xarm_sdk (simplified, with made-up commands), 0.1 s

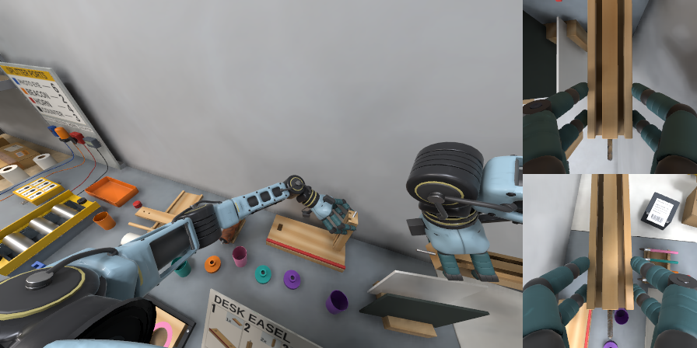R 400 -258 362, 7 -57 -82, -99 -12 0, 41, tips 19 -28 130, 19 29 131, -19 29 131, -19 -29 131. L 545 -117 192, 1 -91 -42, 100 0 1, 42, tips 19 29 130, 19 -29 131, -19 -29 131, -19 29 131. Base. Head 22 41. Camera 133 30 700, 70 28 -66, 37 -93 0
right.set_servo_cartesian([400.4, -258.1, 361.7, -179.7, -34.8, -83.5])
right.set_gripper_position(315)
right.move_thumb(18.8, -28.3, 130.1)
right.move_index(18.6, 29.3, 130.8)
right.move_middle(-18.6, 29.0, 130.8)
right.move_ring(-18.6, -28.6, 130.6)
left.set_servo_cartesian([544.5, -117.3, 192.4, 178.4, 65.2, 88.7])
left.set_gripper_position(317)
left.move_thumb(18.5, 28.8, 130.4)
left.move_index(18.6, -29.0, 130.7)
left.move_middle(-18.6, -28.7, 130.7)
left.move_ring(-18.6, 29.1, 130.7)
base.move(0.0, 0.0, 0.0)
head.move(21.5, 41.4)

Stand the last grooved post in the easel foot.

right.set_servo_cartesian([400.2, -258.1, 362.2, -179.7, -35.0, -83.5])
right.set_gripper_position(201)
right.move_thumb(18.8, -7.2, 123.2)
right.move_index(18.6, -6.2, 116.3)
right.move_middle(-18.6, -6.0, 116.8)
right.move_ring(-18.6, 5.4, 116.6)
left.set_servo_cartesian([544.4, -117.1, 184.5, 178.4, 65.1, 88.8])
left.set_gripper_position(200)
left.move_thumb(18.5, 11.4, 126.1)
left.move_index(18.6, 1.6, 118.9)
left.move_middle(-18.6, 2.2, 118.8)
left.move_ring(-18.6, -1.1, 119.7)
base.move(-0.2, 0.3, 0.0)
